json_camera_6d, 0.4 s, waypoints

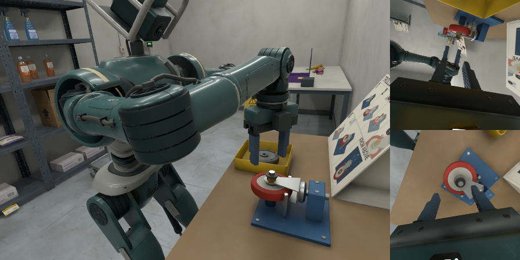R 173 59 550, 6 93 36, 92 -19 34, 68. L 246 -31 749, -30 56 -77, 95 8 -31, 34. Base. Camera 419, -7 -93 -35
{"right": {"position": [0.173, 0.059, 0.550], "rotation": [-0.383, -0.315, 0.868, 0.922, -0.194, 0.336], "gripper": 0.068}, "left": {"position": [0.246, -0.031, 0.749], "rotation": [0.111, 0.825, 0.554, 0.949, 0.078, -0.307], "gripper": 0.034}, "base": [0.000, 0.000, 0.000]}

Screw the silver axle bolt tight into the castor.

{"right": {"position": [0.110, 0.050, 0.501], "rotation": [-0.383, -0.315, 0.868, 0.922, -0.193, 0.337], "gripper": 0.070}, "left": {"position": [0.246, -0.031, 0.749], "rotation": [0.112, 0.825, 0.554, 0.949, 0.078, -0.307], "gripper": 0.034}, "base": [0.000, 0.000, 0.000]}
